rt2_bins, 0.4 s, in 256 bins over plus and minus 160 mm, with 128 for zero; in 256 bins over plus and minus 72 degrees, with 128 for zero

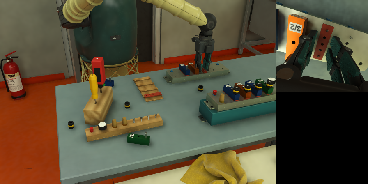R 564 367 49, 0 0 -100, 2 100 0, 31. Base. Camera 1681 -320 677, -82 25 -52, 30 95 -2

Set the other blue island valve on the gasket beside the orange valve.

0 128 128 139 128 128 128 186 128 128 128
